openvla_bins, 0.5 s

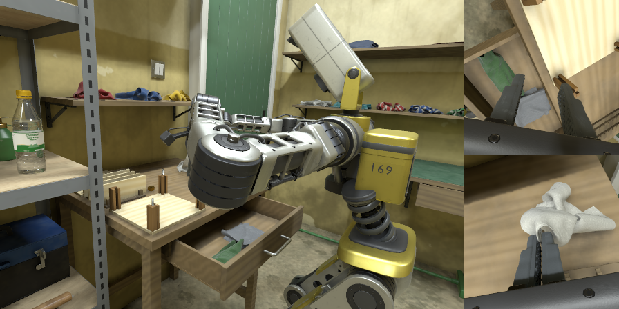R -159 -29 1228, -61 53 59, 63 -13 77, 4. L -109 63 717, -23 82 52, -26 -57 78, 40. Base. Camera 1182, 6 -97 -22

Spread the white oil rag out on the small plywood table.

125 105 104 134 116 134 16 122 115 136 140 153 167 93 128 128 128
